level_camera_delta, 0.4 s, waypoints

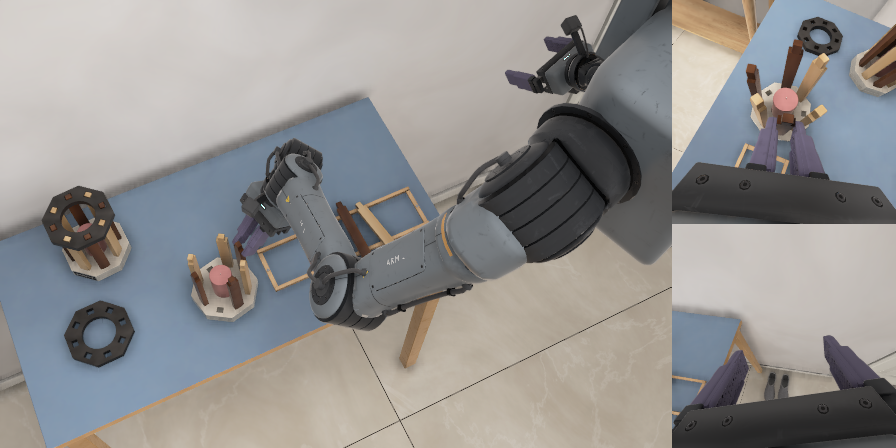R 396 1206 950, -44 62 65, 75 -15 65, 94. L -145 1351 628, -49 78 -39, -62 0 78, 20. Base. Camera 1493, 2 90 45, 100 -2 0

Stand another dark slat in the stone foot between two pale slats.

R500500500 L500504500500500500515 B500500500
